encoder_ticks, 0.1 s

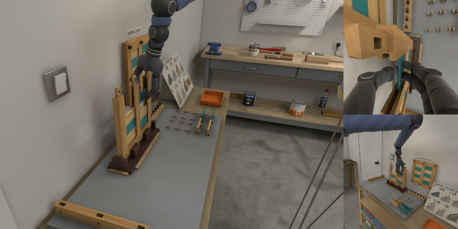R joints 105 33 -123 101 -57 -7 -23, 856 -196 259, 28 -1 -96, -96 2 -28, 4, tips 0 -15 176, 15 11 177, -15 12 177. Torso joints 880. Base. Camera 493 643 637, 23 -85 -46, -96 -28 4
3244,2424,645,3192,1398,1966,1788,4,0,-15,176,15,11,177,-15,12,177,880,0,0,2048

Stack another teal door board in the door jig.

3224,2422,630,3194,1430,1926,1787,0,0,-10,174,15,8,176,-15,10,176,880,0,0,2048
